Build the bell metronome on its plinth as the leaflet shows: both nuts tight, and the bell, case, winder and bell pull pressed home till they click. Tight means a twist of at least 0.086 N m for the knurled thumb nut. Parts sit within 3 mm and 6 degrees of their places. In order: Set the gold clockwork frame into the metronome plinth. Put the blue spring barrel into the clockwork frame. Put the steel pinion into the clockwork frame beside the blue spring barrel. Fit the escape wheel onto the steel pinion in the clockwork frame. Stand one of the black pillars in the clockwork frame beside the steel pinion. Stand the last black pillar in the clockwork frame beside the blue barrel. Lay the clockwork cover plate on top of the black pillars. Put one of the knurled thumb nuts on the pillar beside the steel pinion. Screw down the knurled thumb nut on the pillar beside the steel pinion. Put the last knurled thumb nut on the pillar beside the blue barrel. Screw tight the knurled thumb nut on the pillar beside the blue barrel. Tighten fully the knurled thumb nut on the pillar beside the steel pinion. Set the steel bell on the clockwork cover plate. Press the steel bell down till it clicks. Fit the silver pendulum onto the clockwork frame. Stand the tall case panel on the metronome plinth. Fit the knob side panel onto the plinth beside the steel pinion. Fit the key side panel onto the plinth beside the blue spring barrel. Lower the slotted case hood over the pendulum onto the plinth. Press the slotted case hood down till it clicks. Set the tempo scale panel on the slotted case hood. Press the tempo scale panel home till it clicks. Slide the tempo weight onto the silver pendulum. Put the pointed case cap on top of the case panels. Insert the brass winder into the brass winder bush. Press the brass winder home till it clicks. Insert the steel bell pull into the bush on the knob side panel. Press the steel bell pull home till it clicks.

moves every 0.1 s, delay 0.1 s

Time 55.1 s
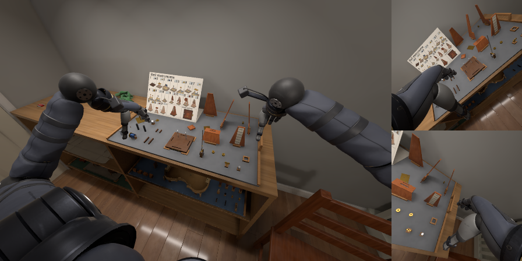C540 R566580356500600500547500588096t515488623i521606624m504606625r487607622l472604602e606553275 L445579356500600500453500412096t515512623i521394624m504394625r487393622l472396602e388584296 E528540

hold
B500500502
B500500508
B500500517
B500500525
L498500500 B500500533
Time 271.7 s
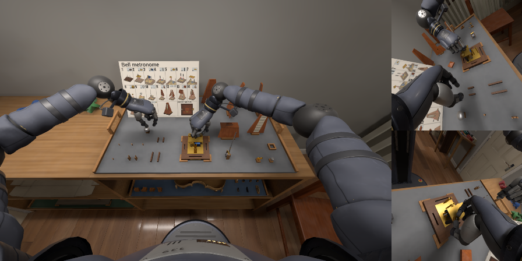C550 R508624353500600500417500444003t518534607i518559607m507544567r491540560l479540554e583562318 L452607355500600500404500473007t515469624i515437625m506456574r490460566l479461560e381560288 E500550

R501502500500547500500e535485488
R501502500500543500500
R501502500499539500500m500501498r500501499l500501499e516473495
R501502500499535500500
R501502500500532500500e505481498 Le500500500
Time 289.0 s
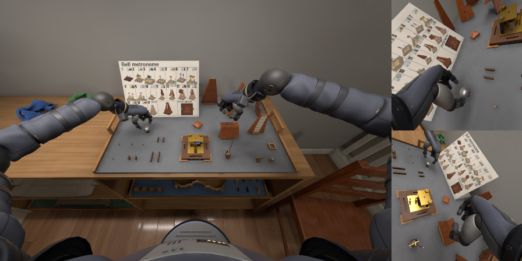C550 R537593356500600500428500569011t517529606i517566608m506543574r490540566l479539559e621549295 L437624371500600500430500429025t515481624i515426625m506456574r490460566l479461560e381565287 E500550

R508495501500491500500
hold
hold
hold
hold
R501501499
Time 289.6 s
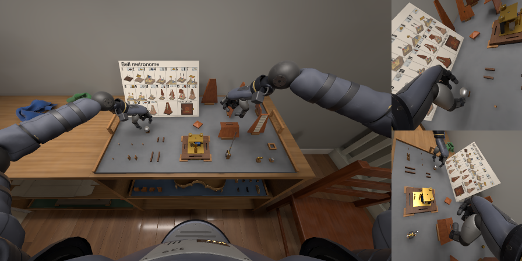C550 R539591356500600500423500563011t517529606i517566608m506543574r490540566l479539559e622549294 L437624371500600500430500429025t515481624i515426625m506456574r490460566l479461560e381565287 E500550

hold
hold
hold
L499508500
L499517500e501503499
L500520499e502503501
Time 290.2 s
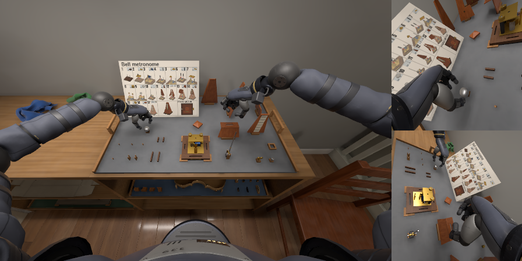C550 R539592356500600500423500564011t517529606i517566608m506543574r490540566l479539559e622549293 L437625371500600500430500429025t515481624i515426625m506456574r490460566l479461560e381565287 E500550

L500516500
L500510500
hold
hold
Lt500495500i499504500
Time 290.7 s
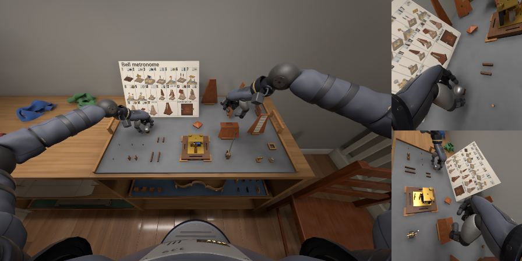C550 R539592356500600500423500564011t517529606i517566608m506543574r490540566l479539559e622549293 L437632371500600500430500429025t515481624i515426625m506456574r490460566l479461560e382567287 E500550

Lt500494500i499505500
Lt500494500i500505500
Lt500495500i500506500
Lt500496500i500506500
Lt500496500i500506500
Lt501496499i501505499
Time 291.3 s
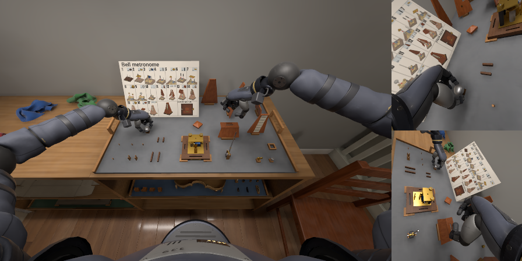C550 R539592356500600500423500564011t517529606i517566608m506543574r490540566l479539559e622549293 L437632371500600500430500429015t515474625i515431626m506457574r490460566l479461560e382567287 E500550

Lt501490497i502510497m500500497r500500498l500500498
Lt501485495i502514495r500500497l501500497
L500496500m500500497
L500492499t501485496i502514496m500500497r500500497l501499497
L500487500m500500497r500500497
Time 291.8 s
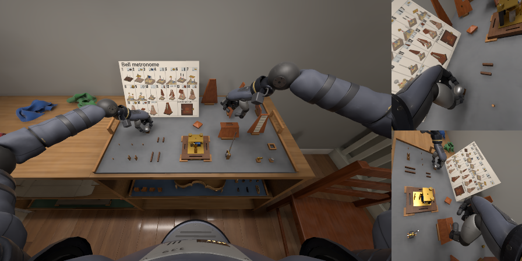C550 R539592356500600500423500564011t517529606i517566608m506543574r490540566l479539559e622549293 L437632371500600500430500429013t515473624i515433625m506456571r490460563l479461557e382567287 E500550

L500485500t501488497i501512497m500500497l500500498
L500489500t500492499i500508499m500500497r500500497l500500498
Lt500494499i500507499m500500497l500500498
Lm500500497r500499498
Lm500499498l500499499
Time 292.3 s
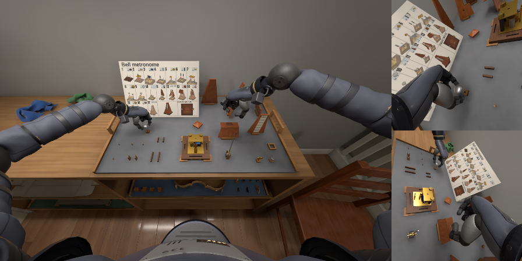C550 R539592356500600500423500564011t517529606i517566608m506543574r490540566l479539559e622549293 L437627371500600500430500429014t515473624i515433626m506456567r490460559l479460554e381565287 E500550

L501499499500499499500r500498499
L507492497500497499500
L514484495500494500500
L523474492500490500500
L529467490500487500500
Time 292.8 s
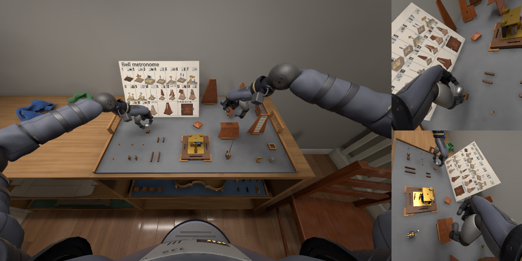C550 R539592356500600500423500564011t517529606i517566608m506543574r490540566l479539559e622549293 L441622370500600500435500424015t515473624i515433626m506455564r490458558l479459553e381564287 E500550

L533465488499486500500t501492498i501509498
L535468487499486500500t501490498i501510498r499499499l500499499
L538474487499486500500t501489497i502512497m500500499
L540481486499485499500t501487497i502513496r499499498
L543490485500485499500t501486497i502514496l500500499e521498523
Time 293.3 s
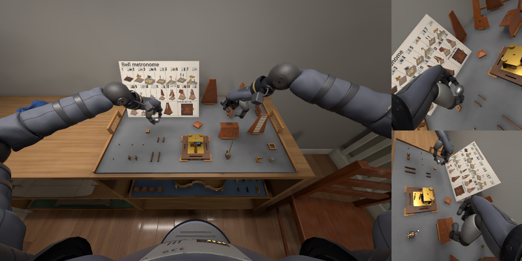C550 R539592356500600500423500564011t517529606i517566608m506543574r490540566l479539559e622549293 L460606363501600499456500410014t515473624i515433626m506455564r490457557l478458552e384559291 E500550

L545496484500486500500t501485496i502515496m500500499
L546501483499486500500
L547505483499485499500
L546509484499485499500
L546512484500486500500e544512525
